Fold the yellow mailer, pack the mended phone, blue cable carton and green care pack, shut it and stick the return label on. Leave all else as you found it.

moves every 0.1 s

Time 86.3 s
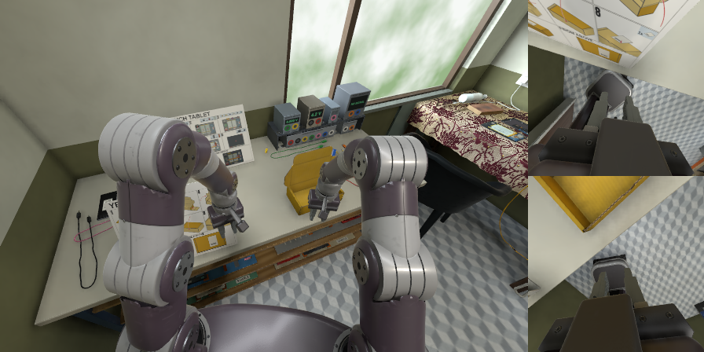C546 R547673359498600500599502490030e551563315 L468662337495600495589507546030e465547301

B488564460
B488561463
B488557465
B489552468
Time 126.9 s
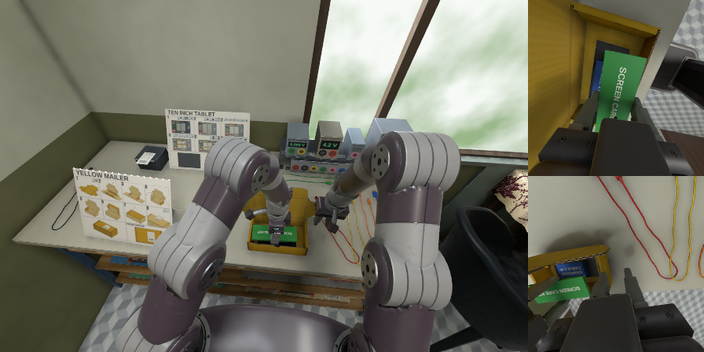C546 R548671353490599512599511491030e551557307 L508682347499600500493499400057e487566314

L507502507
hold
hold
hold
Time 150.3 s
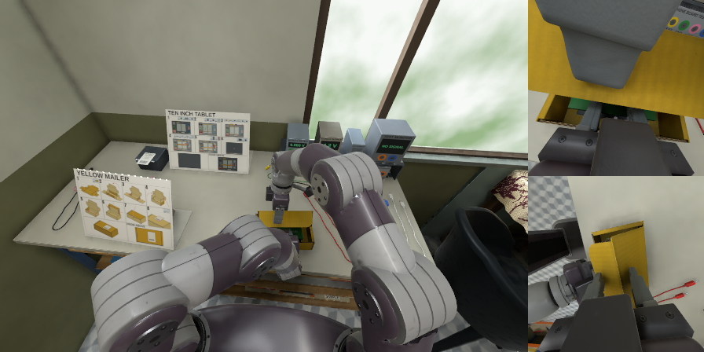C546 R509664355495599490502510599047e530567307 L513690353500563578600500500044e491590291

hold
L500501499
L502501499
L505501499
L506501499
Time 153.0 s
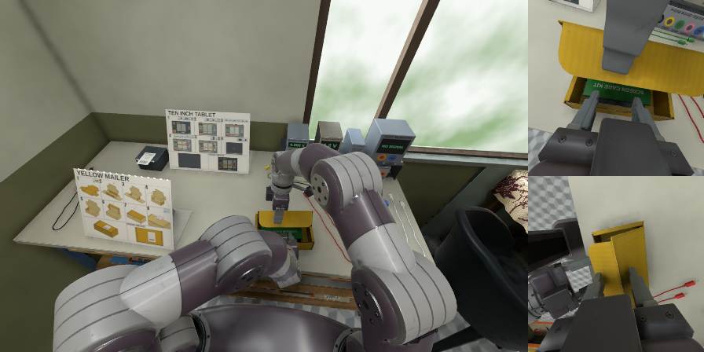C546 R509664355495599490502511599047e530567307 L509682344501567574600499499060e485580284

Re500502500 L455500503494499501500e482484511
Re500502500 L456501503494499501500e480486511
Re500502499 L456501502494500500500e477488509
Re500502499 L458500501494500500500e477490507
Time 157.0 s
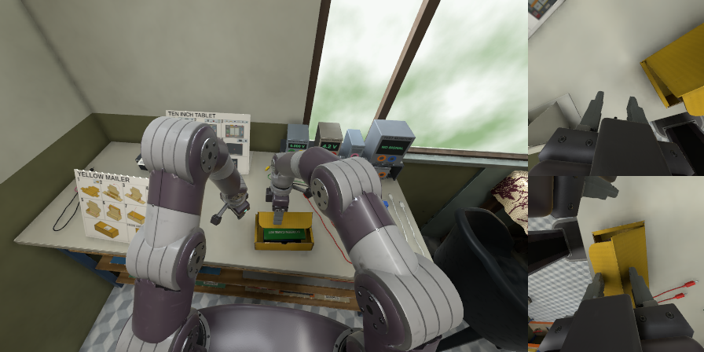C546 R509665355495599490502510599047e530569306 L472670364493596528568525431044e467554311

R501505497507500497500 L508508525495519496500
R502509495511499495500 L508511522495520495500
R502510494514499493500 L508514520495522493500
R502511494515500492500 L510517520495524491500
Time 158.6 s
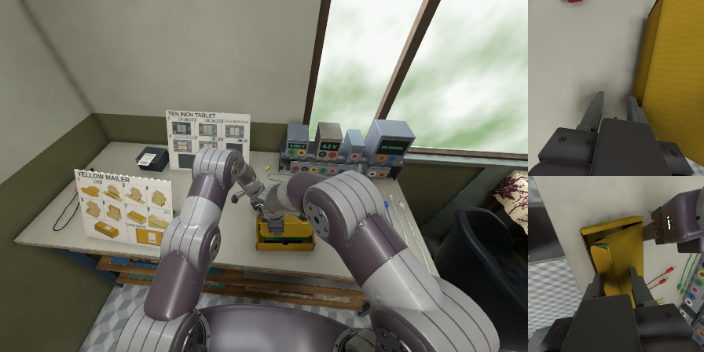C546 R510673351511597523501476597047e526567294 L501695380535594501500501400043e471587335

R500508502502501500500 L500500496
R500508502502500500500
R500505502
hold
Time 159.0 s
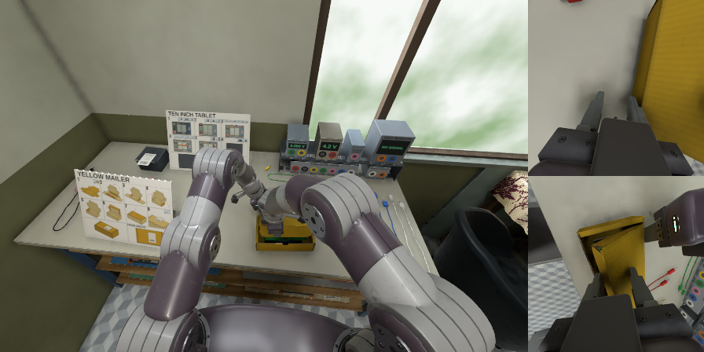C546 R510676351511596525501475597048e525569295 L501695380535594501500501400043e471587335

hold
R502506498508501497500
R504511494515502495500
R502512493518501497500
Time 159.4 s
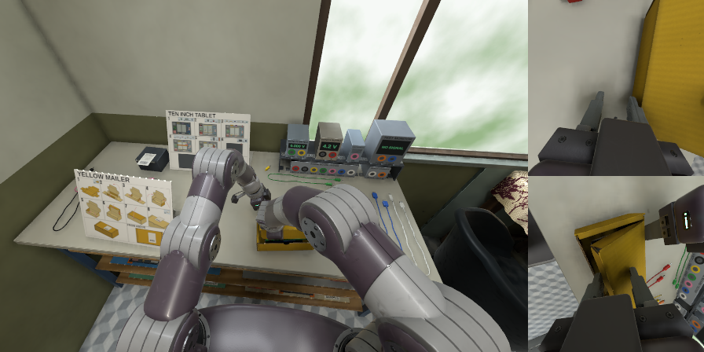C546 R510679350516591537501462593048e524571292 L502695380535594501500501400043e471587335

R501511494516500499500
R500507496510500500500
hold
hold
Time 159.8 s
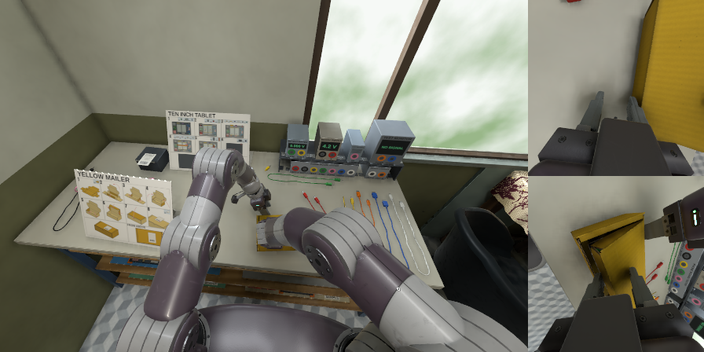C546 R510681349516586548501451587048e525577285 L501695379535594500500501400043e471587335

R500500500
R500500499499500500521
R501501497490500501500
R502502494481500502500
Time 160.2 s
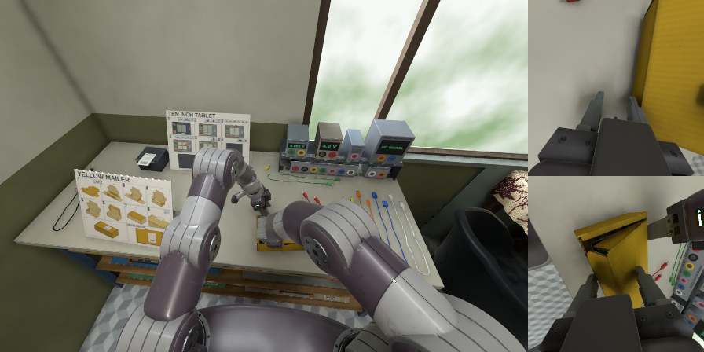C546 R510681348516589543501456590070e525575288 L501695379535594500500501400043e471587336

R502504494478500502500
R502508494478500501497
R501510494479500500500
R500512493480500500500 L500495500
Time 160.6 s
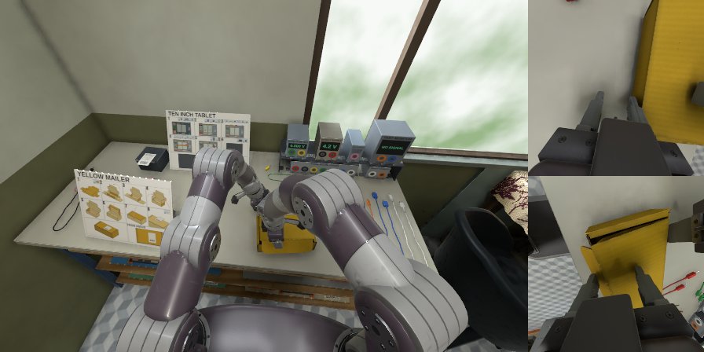C546 R511684346514598511501489599067e522572300 L501695379535594500500500400044e471587335

R500511494485500501500 L497477503
R500509496491500501500 L490460505
R500508496 L474459499500499502500
R501505496 L460469490499498503500
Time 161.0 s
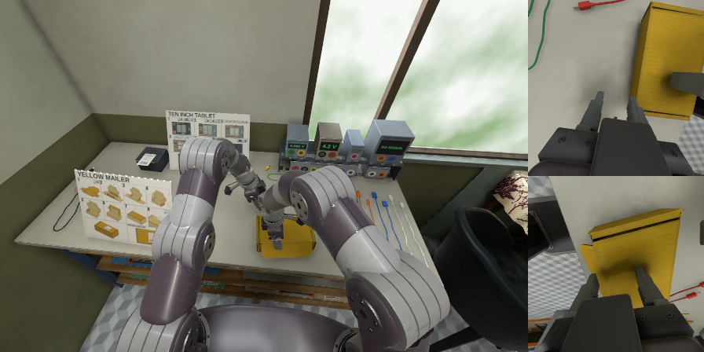C546 R510686346513599502501498600067e522574306 L494681380533594501501501400044e467578332

R507489498500500500500 L453476482500497504500
R515474501501500502500 L452478477501496506500
R529473509502500506503 L454478472502495508500
R543483515501500510500 L455479469503494509500
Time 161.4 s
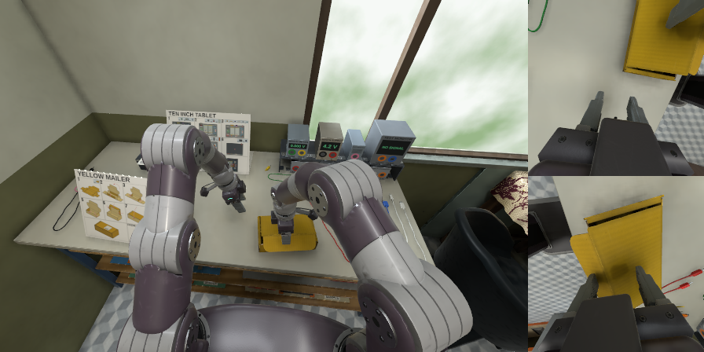C546 R520677348507600504501496600069e529568303 L474672370525597506507504400044e458564323

R549490519501500511500 L456481468503494509500
R549491521501500510500 L457482468503494509500
R549491521502499510500 L456481468503493509500
R549491521502499510500 L456480467503493509500
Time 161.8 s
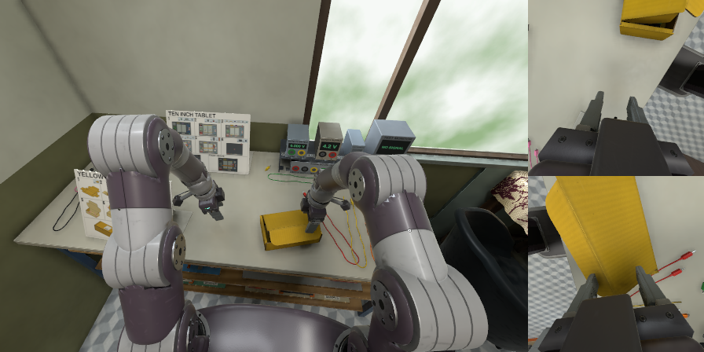C546 R538674356492600505502495600069e545566305 L458665358514598512515510402044e451551309

R548491520502500510500 L456480467503494509500
R545491519502500509500 L456480468502495508500
R528495511501500506500 L455480469501496507500
R510498504 L457482471501497506500
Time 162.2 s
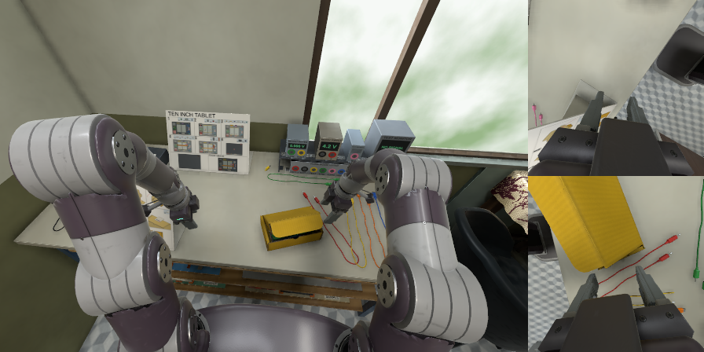C546 R555671363478597506503494600069e557569308 L437655343502599517521516404044e446543294

L472489480
hold
hold
L500500500500500501500
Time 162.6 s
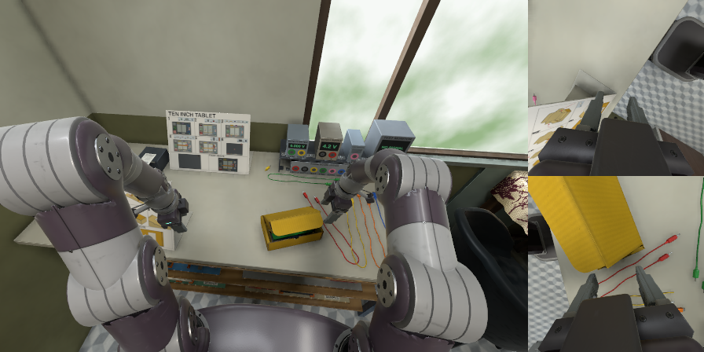C546 R555671364479598506503494600069e558569309 L432653340500599517522517404044e445541289

L500499499
hold
hold
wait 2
R499500499
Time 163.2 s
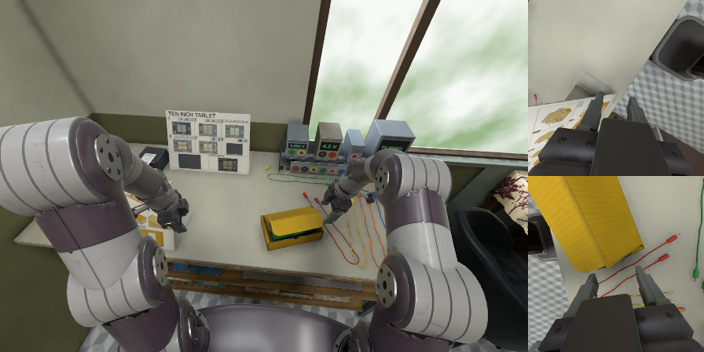C546 R555671363479598506503494600069e558569308 L432653340500598517522517404044e445541289

hold
R500499499
hold
hold
R498484492497492495500 L517509512499500497500
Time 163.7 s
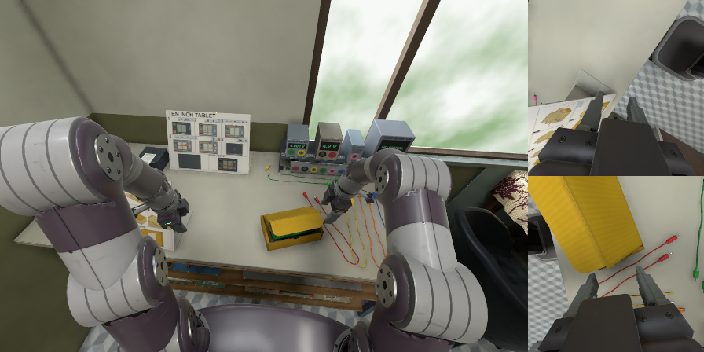C546 R555671363479598506503494600069e558569308 L432653340500598517522517404044e445541289

R494470485495485490500 L533519525498500494500
R479475484496487490500 L540524530498501492500
R462488484497491492500 L540524529499501492500
R453494483496493492500 L541524529499501492500
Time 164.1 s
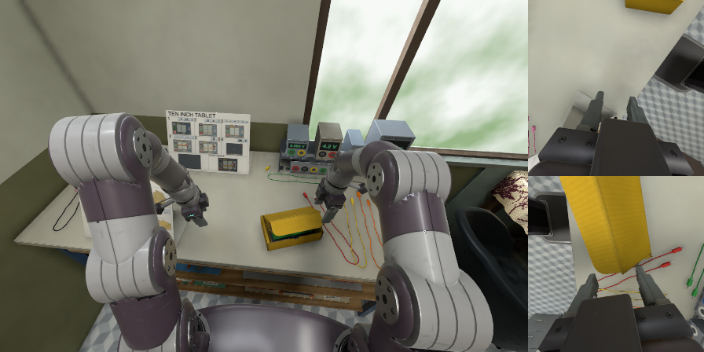C546 R546662357492600499485500599069e549562303 L447663352509599514523512403044e448548304

R453496484494494492500 L541523529499500491500
R458506488493495493500 L541523530499500491500
R464515492493496495500 L541523530499501491500
R479512495 L541523530498501492500
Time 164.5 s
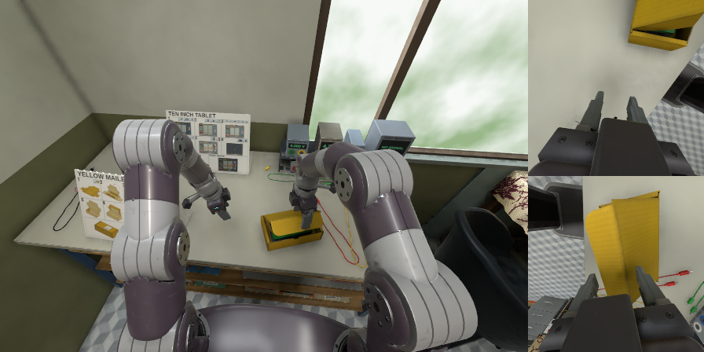C546 R528665353503599489478511597069e537565305 L464673365520597511523506403044e453559319

R492504498 L541523530498501492500
L542522529499500491500
L543522528500500492500
L544522523500500494500
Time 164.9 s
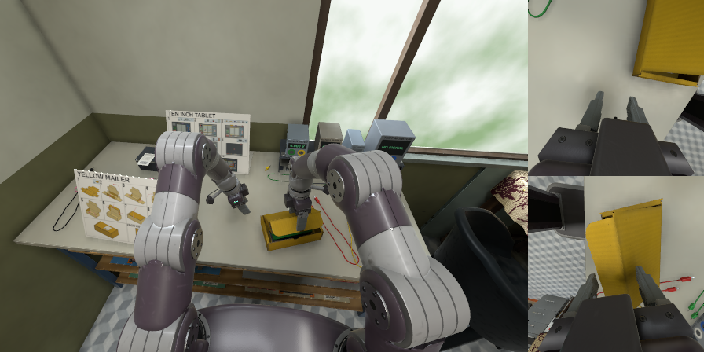C546 R526666352503599488478512597069e536565306 L479682376530595508523501403044e460573330

L547522516
L550520508
L548517502
L532510495
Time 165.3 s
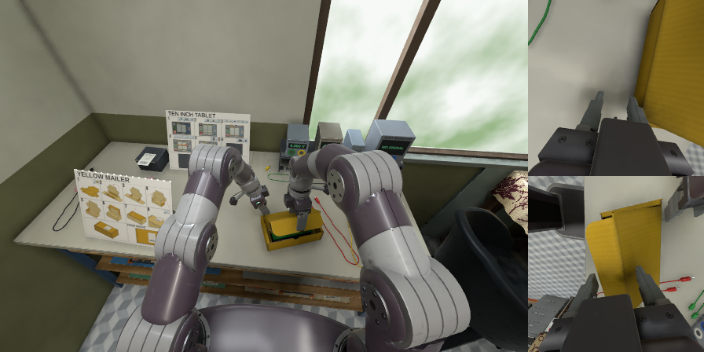C546 R526666352503599488478512597069e536565306 L501693382533594507523500403044e471584334

L513503492
L502499494
L500499497
hold
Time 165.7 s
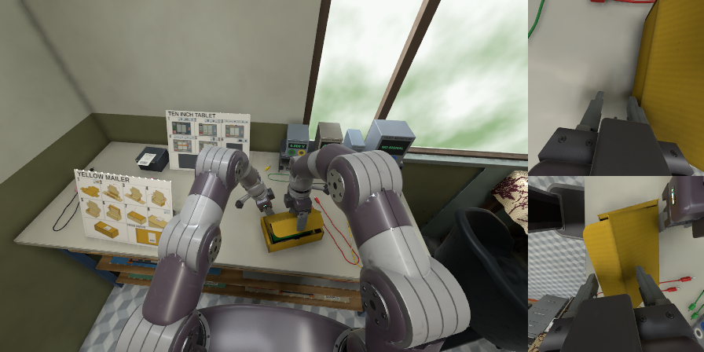C546 R526666352503599488478512597069e536565306 L504694380533594508523500403043e473584333

hold
R501505499499498500500e500509502
R501511499500497500500
R500513501507498501500
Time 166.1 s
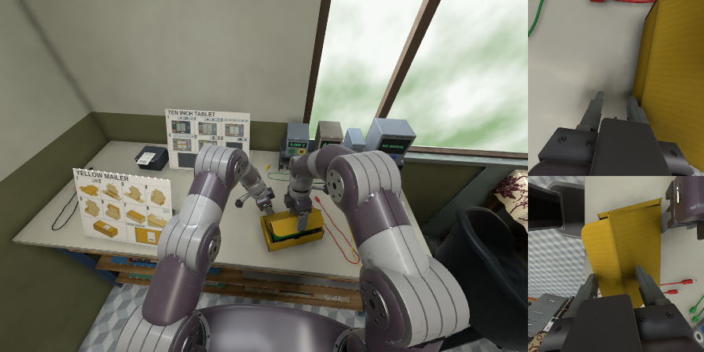C546 R526667352503599488476513596069e536566306 L504692380533594508523500403043e473583333

R499511503513499503500
R499511505512500503500
R498511508508500502500
R497512510503500501500
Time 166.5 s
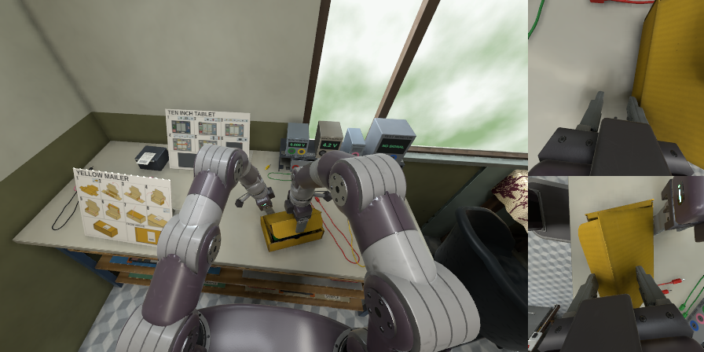C546 R526672355499600503475497597070e536566305 L504692380533594508523500403043e473583333

R498512509499500500500
R498512506500500500500
R499511502503500500500
R499507500
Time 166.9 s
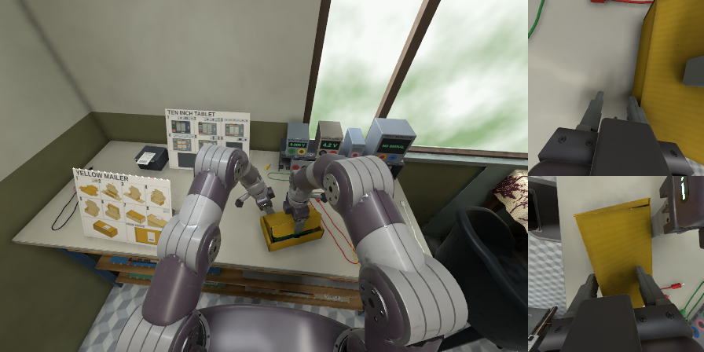C546 R525677357500600503474497597070e536570307 L504692380533594508523500403043e473583332

hold
hold
hold
R500504499505500504500
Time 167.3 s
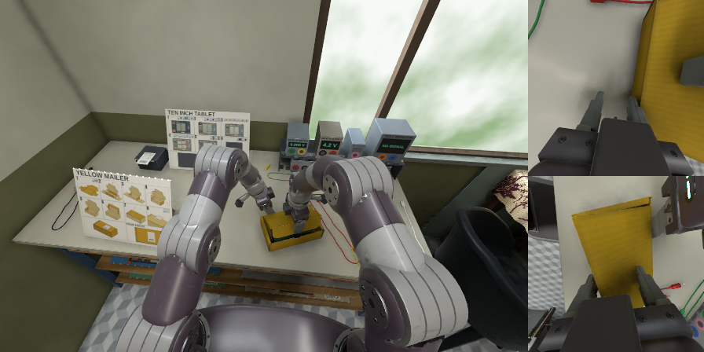C546 R525678357500600505474496597070e535570308 L504692380533594508523500403043e473583333

R500508499509499507500
R500509498510499508500
R501508497509500507500
R502505498505501504500
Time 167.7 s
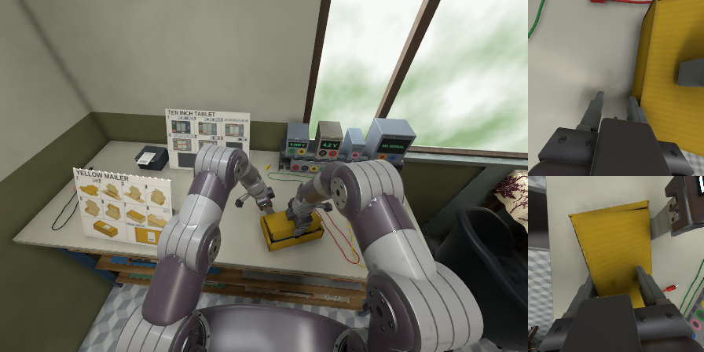C546 R525681357489598518474479594070e539570305 L504692380533594508523500403043e473583333

R502502498501501501497
R501501499
hold
hold
hold
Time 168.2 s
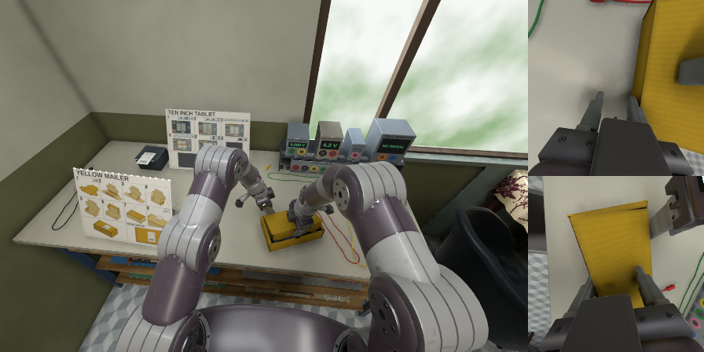C546 R525682357488597520475478594068e539570305 L504692380533594508523500403044e473583333

R501501498497500500500
R501502498495499499500
R501503497494499498500
R502504497494500498500
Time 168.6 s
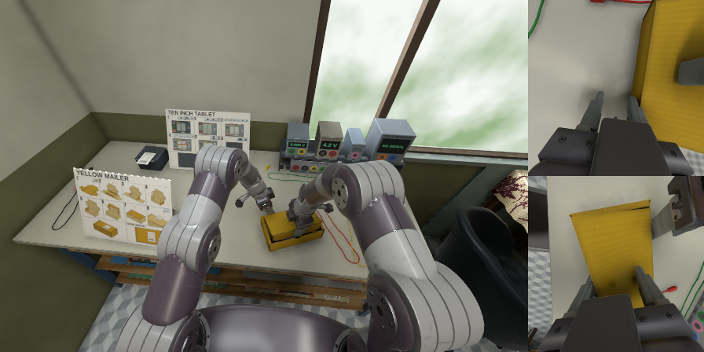C546 R526682357489598516474482595068e539570306 L504692380533594508523500403043e473583333

R502505495492500498500
R503505493490500498500
R503507491488499497500 L499499502
R503508491488499497500 L497499505
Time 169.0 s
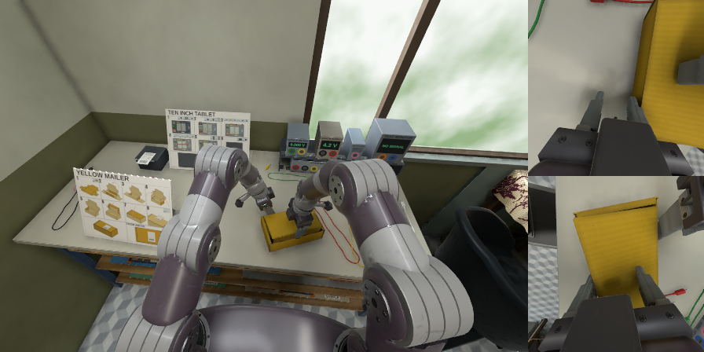C546 R526682356492599506473492596070e538572309 L504692380533594508523500403044e473583333

R502509492487500497500 L496499506
R502511492487500497508 L496500505
R502510494489499497500
L499499501
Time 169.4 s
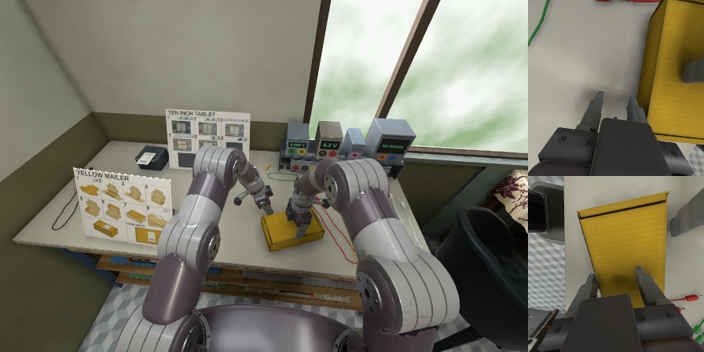C546 R527684355495600494472504596068e537575312 L503692382533594508523500403044e472585334

L500498500
R501503496498500500500
R501499496
R500493496499500500500
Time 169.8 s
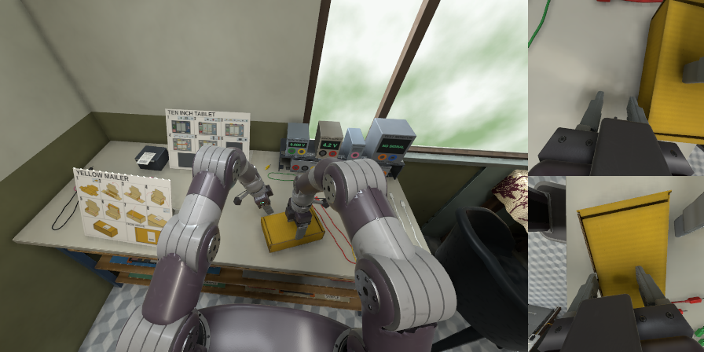C546 R527684354495600493472506596069e537575312 L503692382533594508523500403044e472584334

R500488497501501501500
R500486498
R501491498501500500500
hold
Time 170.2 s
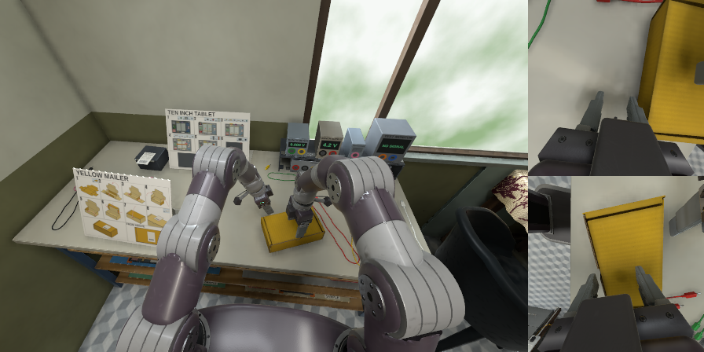C546 R527680353494600495472504596068e538572310 L503692382533594508523500403044e472584334

hold
hold
hold
hold
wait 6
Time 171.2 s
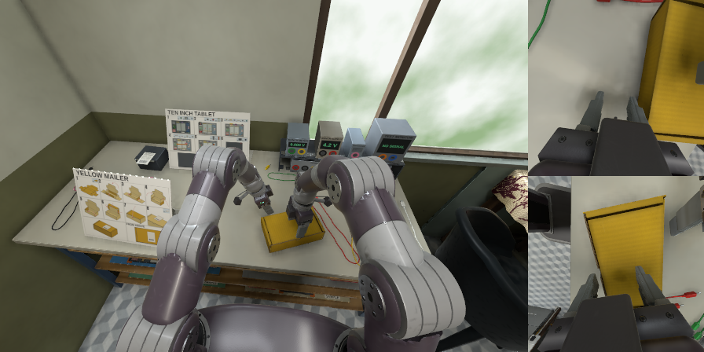C546 R527680353495600495472504596068e538572309 L503692382533594508523500403044e472584333

R511495498 L495486502503500503495
R523491497 L489476505507499508500
R529489496501501500500 L485480506512497512500
R527490496 L484491506517496514500
